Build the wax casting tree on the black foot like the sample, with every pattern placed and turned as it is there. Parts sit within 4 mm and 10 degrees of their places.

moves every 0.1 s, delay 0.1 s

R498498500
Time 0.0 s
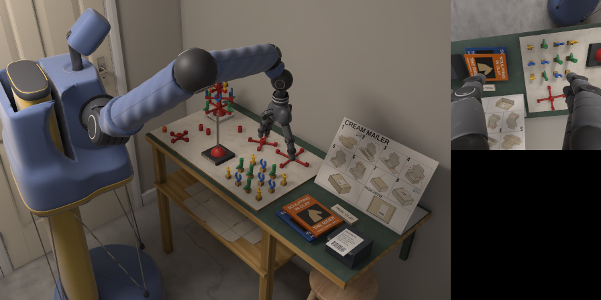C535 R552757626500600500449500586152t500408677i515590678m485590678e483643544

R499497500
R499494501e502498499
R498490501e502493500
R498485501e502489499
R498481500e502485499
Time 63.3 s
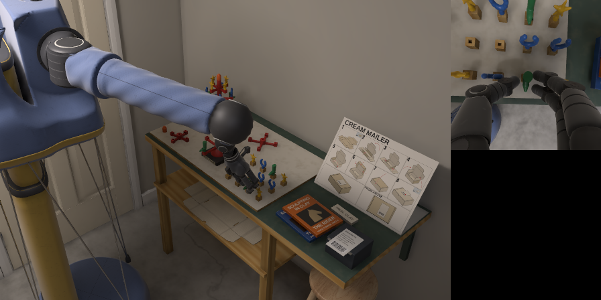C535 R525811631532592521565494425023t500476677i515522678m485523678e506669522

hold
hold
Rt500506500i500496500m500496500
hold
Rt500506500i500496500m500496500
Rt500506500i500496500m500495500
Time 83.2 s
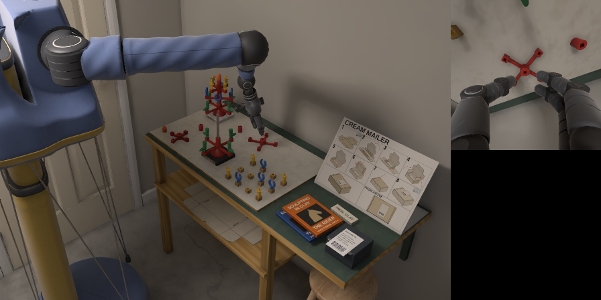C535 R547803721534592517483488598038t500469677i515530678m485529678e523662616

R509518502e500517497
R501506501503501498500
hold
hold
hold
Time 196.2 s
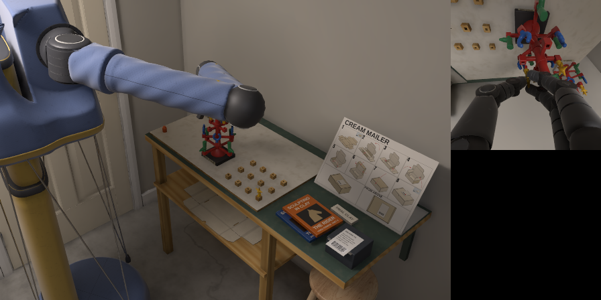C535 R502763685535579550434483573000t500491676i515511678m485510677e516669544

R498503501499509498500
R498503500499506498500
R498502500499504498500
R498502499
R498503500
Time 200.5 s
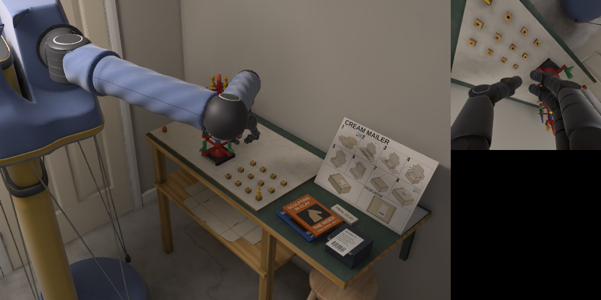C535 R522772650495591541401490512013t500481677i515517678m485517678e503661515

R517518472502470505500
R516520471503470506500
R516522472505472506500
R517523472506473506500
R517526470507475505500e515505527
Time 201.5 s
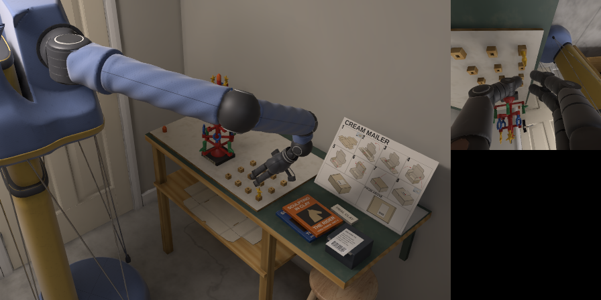C535 R539799620448579532430481432013t500481677i515517678m485517678e512668533

R498501499
R498499500
hold
hold
hold
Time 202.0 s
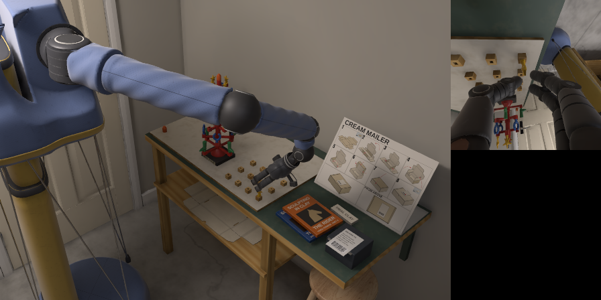C535 R539800620448580531429481432013t500481677i515517678m485517678e512668533

R499500500i500501500m500501500e501506502
R498505500t500496500i500505500m500505500e501509503
R498511500
R499513501500500499500
R498514501i500501500
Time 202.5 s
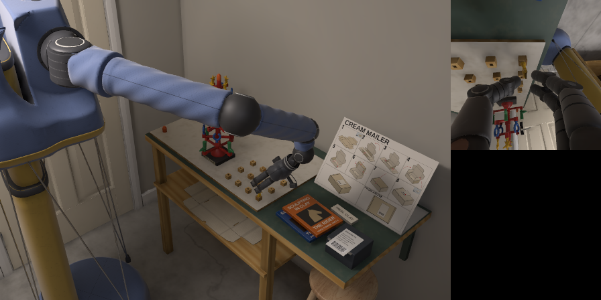C535 R539804620448580531429481432020t500478677i515521678m485521678e512671534

R498510501
R498506501
hold
hold
hold
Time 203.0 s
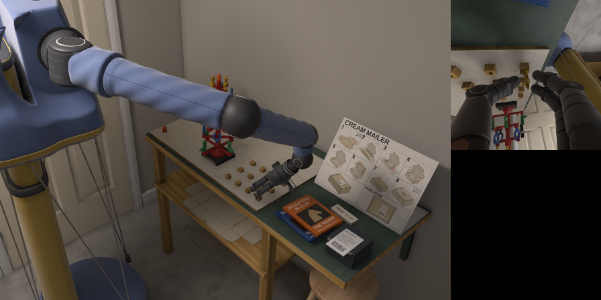C535 R539808620449580531429481432022t500477677i515522678m485522678e512673535

R499499500t500505500i500495500m500494500
hold
Rt500505500i500494500m500494500
Rt500505500i500494500m500494500
Rt500505500i500494500m500494500
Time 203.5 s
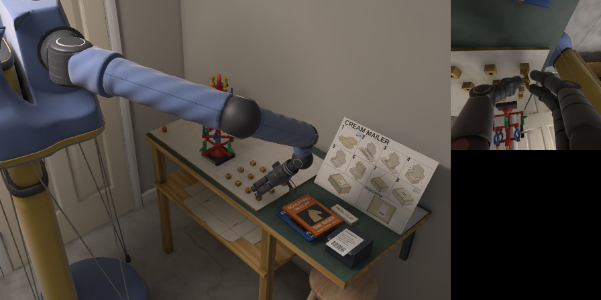C535 R539808620449580531429481432008t500484677i515514678m485514679e512673535

Rt500505500i500494500m500494500
Rt500505500i500494500m500494500
Rt500501499i500499499m500498499
Rt500505497i500497498m500495497
Rt500509496i500494497m500492496
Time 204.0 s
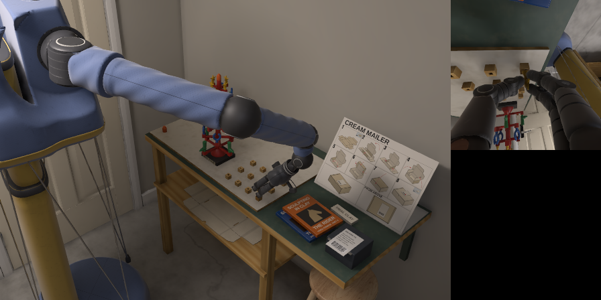C535 R539808620449580531429481432002t500486677i515511678m485511679e512673535

Rt500512495i500492497m500490496
hold
R498494500t500509496i500494497m500491496
R498488500t500507497i500496498m500493497
R496481504501499499500t500508497i500495498m500492497
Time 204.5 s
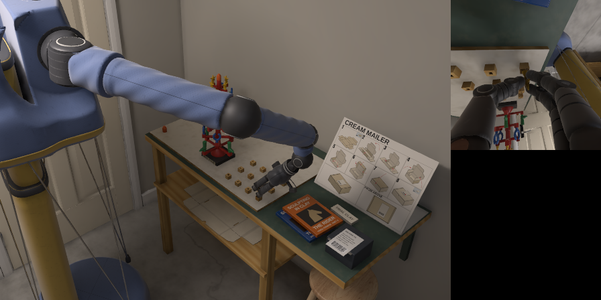C535 R539807620449580531429481432000t500487676i515509677m485511678e512672534

R492476509501497498500t500509496
R487473516503491493500t500508497m500493497
R481473524505484487500t500509496i500494498m500492497
R477474528507477483500t500507497i500496498m500493497
R477476527507473482500
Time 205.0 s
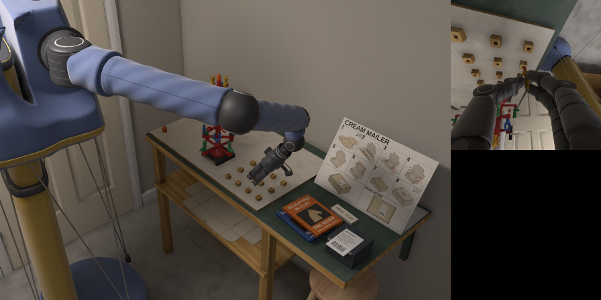C535 R532795629457586527444497417000t500487676i515510678m485510678e511665530

R479478526506470481500t500509496i500495498m500492497e505479509
R479479525505469481500t500510496i500494498
R480481523504468481500
R480482522502467482500t500511495i500493497m500491496
R480483522500466483500m500490496
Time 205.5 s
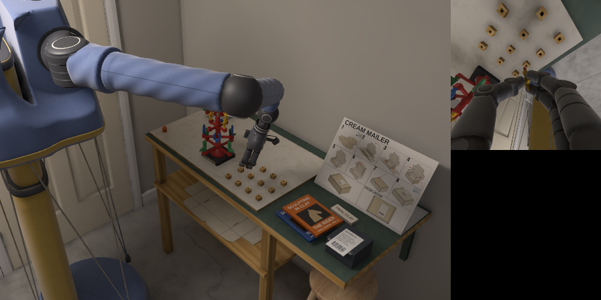C535 R523785641477596515499515401000t500488676i515510678m485510678e514655535

R481483522499465483500i500492497e511480531
R482484522498464484500
R481485522496464485500
R480486521493464486500t500507497i500495498m500493497
R481485521492464487500e511479554
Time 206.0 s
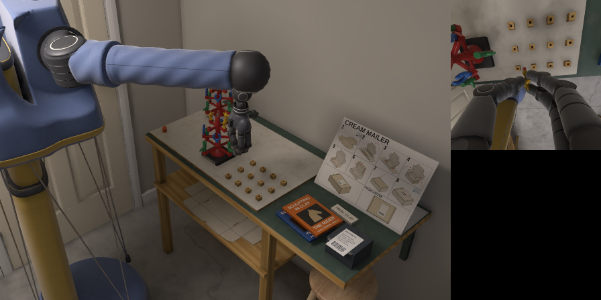C535 R514778652500600501562501422000t500488676i515510678m485510678e520644555

R480485522490464488500t500508497e510477560
R480486522489464489500t500508497i500496498e507478566
R480486522487464490500t500509496i500495498m500492497
R480487522485465491500t500508496m500493497
R480487523484466492500
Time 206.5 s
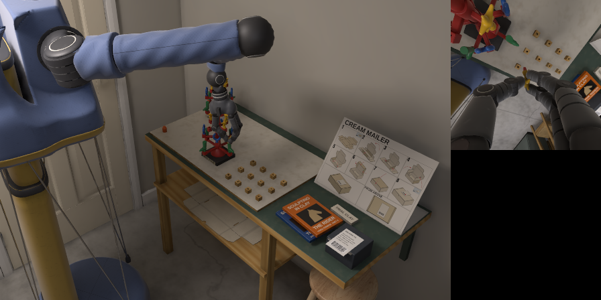C535 R506771662523597488594475477000t500488676i515510678m485510678e523632590

R480487523483467493500t500509497m500492497
R479487523482469494500t500510496i500494498m500491497
R479487523481471495500t500511495i500493497m500490496e481487582
R478488524481473496500e476488580
R478489524483477497500e471486575
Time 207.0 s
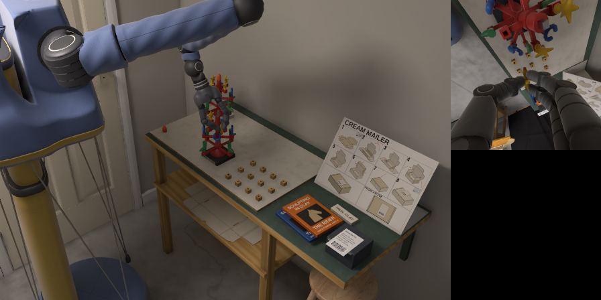C535 R495764675544586475585470544000t500488676i515510678m485510678e515625632

R478490524484479497500e466485573
R477492527485483498500e462486571
R473498531487486498500e460493568
R478502526491491499500e467497551
R488503513e480496527
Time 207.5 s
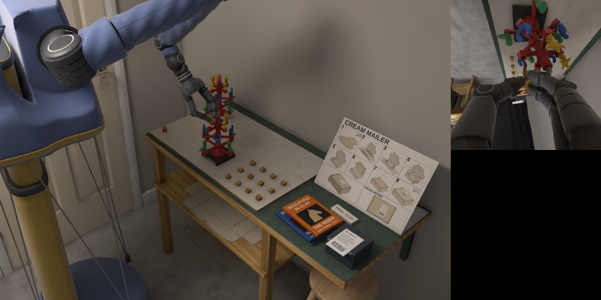C535 R485763688553579470570479568000t500488676i515510678m485510678e496619667

R497502503499499500500e493496509
Re499498501
hold
hold
R498498501500499500500
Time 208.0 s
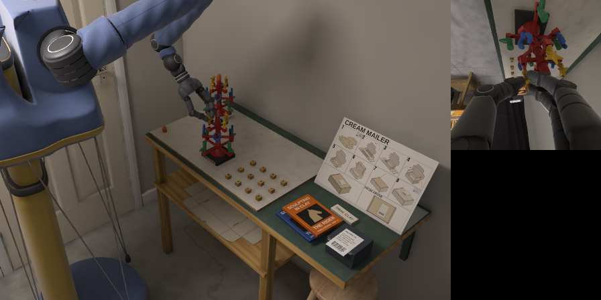C535 R485764688553579469569480569000t500488676i515510678m485510678e493617670

R498501500500495500500e494493505
R498503499500491500500e487485510
R498503499500492500500e485485511
R498503500500495500500e489490508
R499503499e491493507
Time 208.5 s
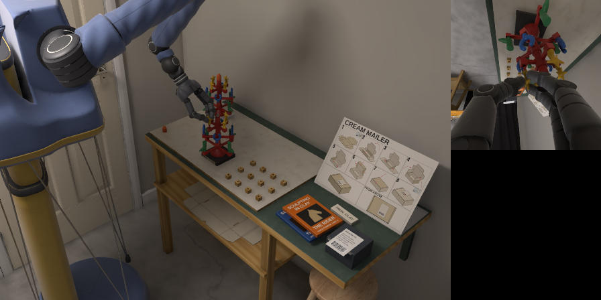C535 R485765688557579475562480576000t500488676i515510678m485510678e487611675

R499504500e493495506
R499505500e496500505
R499506501
R499505500
R498505500
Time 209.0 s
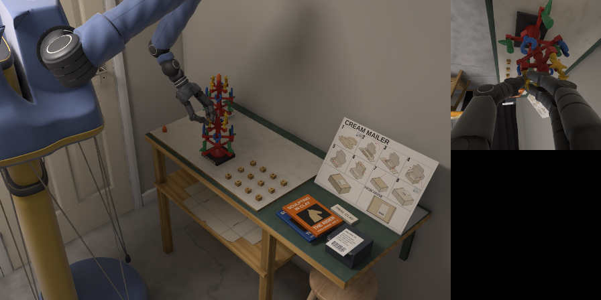C535 R485769688556579475561480576000t500488676i515510678m485510678e485611678

R498503500
hold
hold
Rt500508497i500495498m500492497
Rt500503499i500498499m500497499
Rt500499500i500501500m500501500
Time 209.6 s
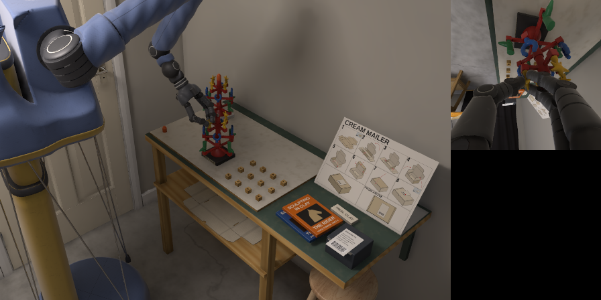C535 R485770688556579475561480576000t500488676i515510678m485510678e485612678

Rt500498500i500502500m500502500
Rt500497500i500503500m500503500
Rt500496500i500505500m500504500
Rt500495500i500505500m500506500
Rt500497500m500504499
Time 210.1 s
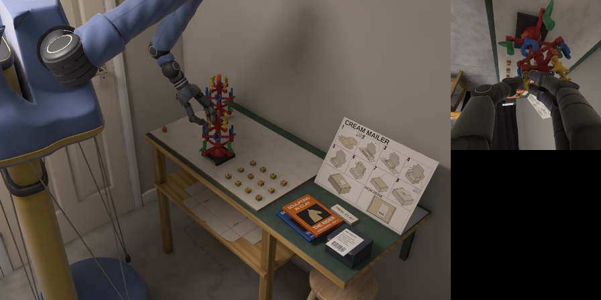C535 R485770688556579475561480576010t500483677i515515678m485515679e485612678

Rt500499500
hold
R498497500
R498489500
R496481502501500500500
R486483512503503500500
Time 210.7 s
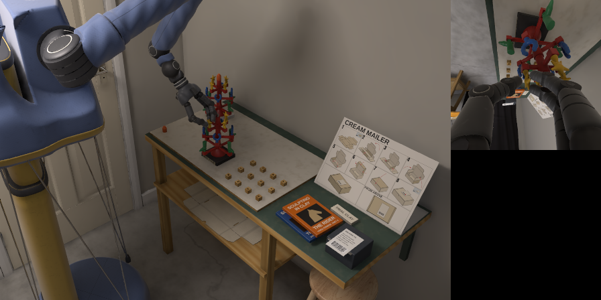C535 R485766688556579476561480576013t500482677i515517678m485517678e484609677

R476493523507508500500
R470504531511516501500
R469511533516522502500
R471515531518525502500e507518502
R473515528519528502500e510520499
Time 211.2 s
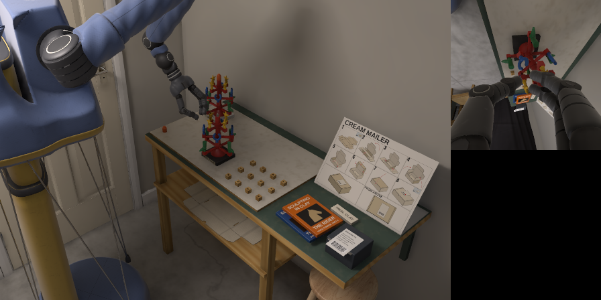C535 R473768701549584478578468554013t500482677i515517678m485517678e483613680

R475515527519530503500e513521495
R476514526519531504500
R477514525517532504500
R477514524516532504500
R478515524515533505500
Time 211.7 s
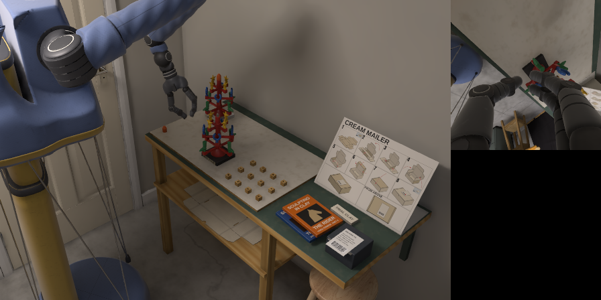C535 R460776715534593483593465494013t500482677i515517678m485517678e490625678

R478515524515534505500
R479515524513535506500
R478516523512535506500
R478517524511535507500e513533490
R477518524509535507500
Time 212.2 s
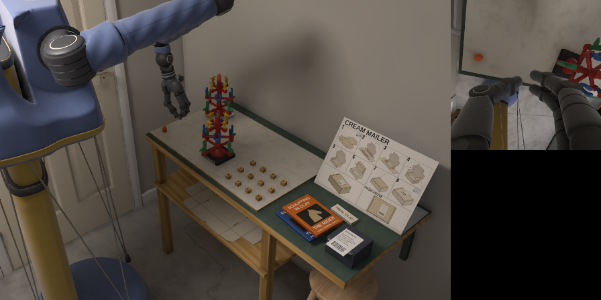C535 R449785727516598491572481434013t500482677i515517678m485517678e497641673

R477519525507534508500
R476520526506533508500
R476524526505532508500
R475527527504529507500
R475532526503523506500
